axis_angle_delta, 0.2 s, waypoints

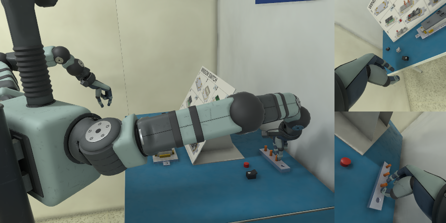R 592 -444 36, 1 1 -100, 87 49 1, 11, tips 13 23 104, 13 56 106, 5 37 63, -8 34 56. L 461 254 150, 0 0 -100, -94 35 0, 8, tips 13 -25 105, 13 -54 106, 5 -36 62, -8 -34 55. Base. Camera -273 -647 517, 74 57 -35, 59 -80 -6

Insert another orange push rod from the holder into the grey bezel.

right position: 0.0 0.0 -0.2; gripper: 1.1; thumb: 0.0 0.0 0.0; index: 0.0 0.0 0.0; middle: 0.0 0.0 0.0; ring: 0.0 0.0 0.0
left position: 0.0 0.0 0.0; gripper: 0.8; thumb: 0.0 0.0 0.0; index: 0.0 0.0 0.0; middle: 0.0 0.0 0.0; ring: 0.0 0.0 0.0
base: 0.0 0.0 0.0
